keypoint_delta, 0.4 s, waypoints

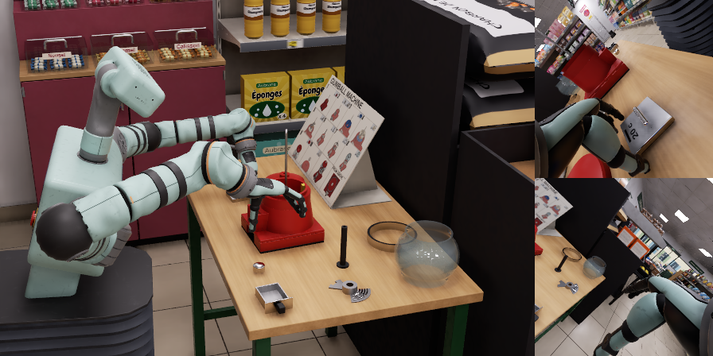R 16 713 1351, 18 97 15, 93 -22 30, 81, tips 13 -10 103, 18 89 104, 3 90 105. L -56 1020 2117, 0 100 0, -40 0 92, 47, tips 13 1 104, 13 -80 105, 5 -36 63. Base. Camera 1037, 0 42 91, 100 0 0

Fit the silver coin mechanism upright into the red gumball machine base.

R500499499t500500500i500500500m500500500 L500502500502500496498500504t500496500i500505500m500500500
